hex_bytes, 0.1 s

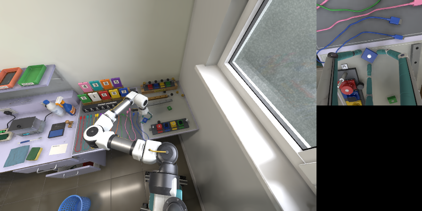R -118 976 499, 0 100 0, 44 0 90, 55, tips 0 -34 199, 29 17 200, -29 17 200. Base. Head -84 56. Camera 996, 0 83 55, 100 0 0

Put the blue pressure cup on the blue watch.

800800800800800800AF9800800800800800800800800800800800800800800
